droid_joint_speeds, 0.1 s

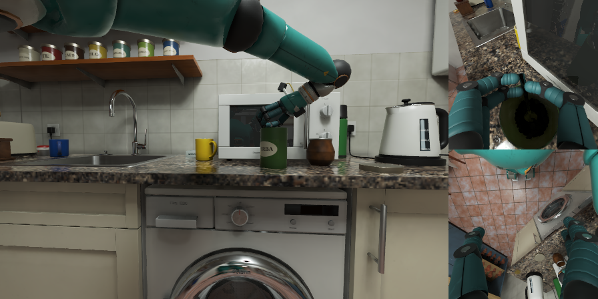R joints 169 41 -78 72 143 -115 -7, 304 16 390, 0 0 -100, 0 100 0, 126, tips 0 -75 146, 12 74 147, -12 74 147. L joints 134 44 -126 49 -93 110 18, 619 409 135, -21 82 -53, 97 13 -18, 4, tips 0 11 129, 12 -13 130, -12 -7 130. Torso joints 397. Camera 157 69 82, 65 76 -5, 76 -65 0

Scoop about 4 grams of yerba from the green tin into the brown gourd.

[0.00, 0.01, 0.00, 0.01, 0.00, 0.00, 0.00, 0.00, 0.000, 0.000, 0.000, 0.000, 0.000, 0.000, 0.000, 0.000, 0.000, 0.13, 0.38, 0.21, 0.14, 0.21, -0.18, -0.06, 1.00, 0.000, 0.000, 0.000, 0.000, 0.000, 0.000, 0.000, 0.000, 0.000, 0.000]
